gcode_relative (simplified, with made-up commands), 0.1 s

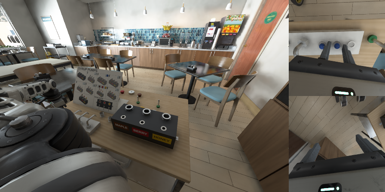R 311 -256 445, 0 0 -100, 0 100 0, 110. L 25 751 46, -1 0 -100, -22 97 0, 34. Base. Head 48 32. Camera 100 66 477, 57 63 -54, 74 -67 0

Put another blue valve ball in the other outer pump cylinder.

T2 G91 G1 X0.2 Y0.1 Z-0.9
